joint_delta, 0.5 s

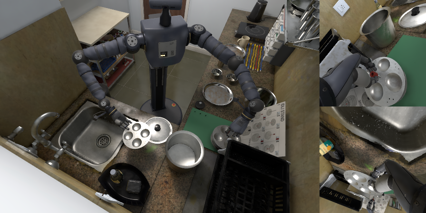R joints 49 86 -87 104 -2 14 -107, 507 -361 130, 80 60 9, 4 9 -100, 0, tips 17 41 123, 22 52 125, 8 51 125, -12 55 119, -27 50 109. L joints 79 31 -82 43 114 -63 -60, 699 236 151, 0 0 -100, -46 89 0, 15, tips 15 -32 125, 23 -62 125, 6 -63 125, -10 -41 64, -22 -39 58. Torso joints 770. Base. Camera 1012 -303 1028, -56 16 -81, 26 96 1

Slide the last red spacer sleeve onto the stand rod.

R549435499644481322518501t503537478i497479489m497488494r500500500l500499500 L475485479470528528462498t500499500i500501500m500502499l500500500 B500500500
